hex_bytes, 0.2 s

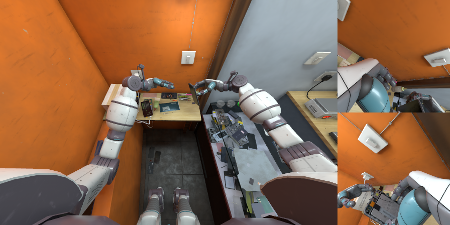R 187 551 537, -87 27 -41, -32 32 89, 52, tips 21 25 153, 30 95 154, 6 98 155. L 15 516 551, 97 22 -9, 6 -58 -82, 66, tips 21 -15 153, 30 -101 155, 6 -101 154. Camera 1525, 0 83 55, 100 0 0

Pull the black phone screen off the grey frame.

8157FC7D876192B927B058008008008008008008008008007827E289E7A38F4738731800800800800800800800800800
